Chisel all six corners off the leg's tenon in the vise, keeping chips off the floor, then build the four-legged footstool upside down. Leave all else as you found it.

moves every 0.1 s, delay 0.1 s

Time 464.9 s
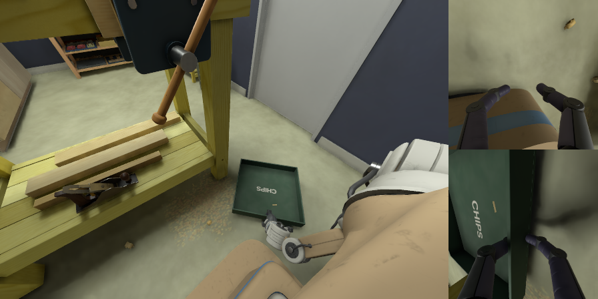C549 R559699311511585552483553417005t500490646i500511647e592601272 L438677184482596520438473574045t500531646i500469647e423578129 E460548

B503443537
B504441539
B504438541
B504434543
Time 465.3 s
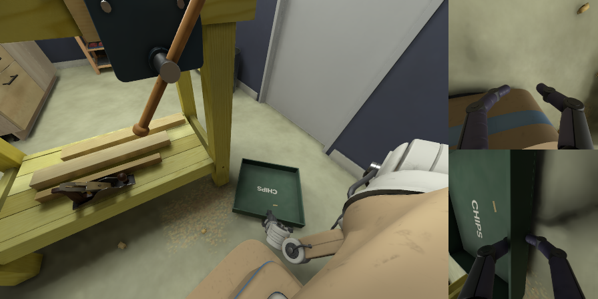C549 R558699311511585552482553417005t500490646i500511647e592601272 L438677184482596521438473574045t500531646i500469647e423578129 E460548

R501497500505500498500 B505432545
B505430547
B505430546
R501497500504500499500 B505427547
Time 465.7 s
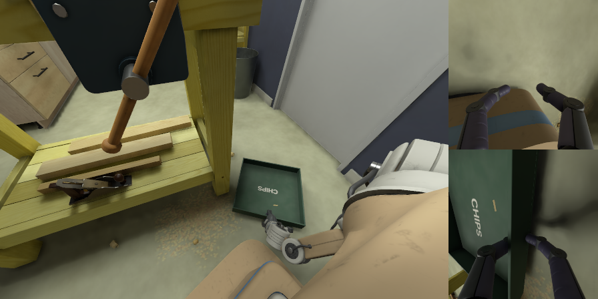C549 R558699311511584552483554417005t500490646i500511647e592601272 L438677184482596520438473574045t500531646i500469647e423578128 E460548

B505426549
R501498500 B505426549
B506425549
B506424550
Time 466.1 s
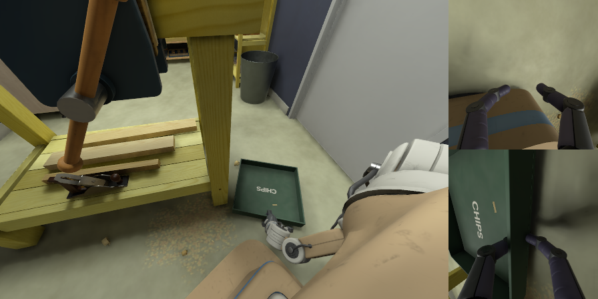C549 R558699311511585552483553417005t500490646i500512647e592601272 L438677184482596520438473574045t500531646i500469647e423578129 E460548

B506425550
B505425550
B505427548
B505427548
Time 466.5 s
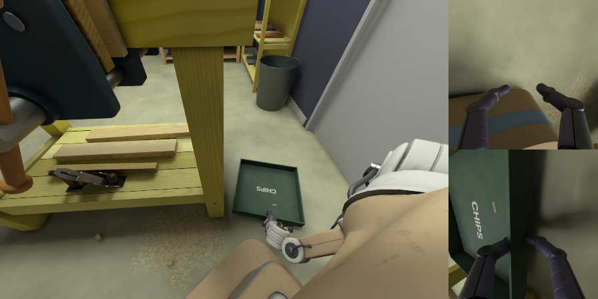C549 R558699311511585552483553417005t500490646i500512647e592601272 L438677184482596520438473574045t500531646i500469647e423578128 E460548

B505429546
B505432545
B505432545
B504436542
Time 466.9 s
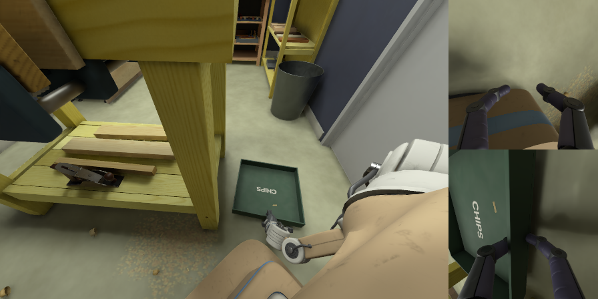C549 R558699311511585552483553417005t500490646i500512647e592601272 L438677184482596520438473574045t500531646i500469647e423578129 E460548

B504437542
B504440539
B504445536
B503448534
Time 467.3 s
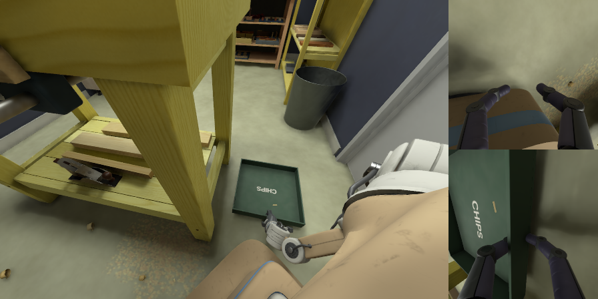C549 R558699311511585552483553417005t500490646i500512647e592601272 L438677184482596520438473574045t500531646i500469647e423578128 E460548

B502452532
B502457529
B502461526
B502465523
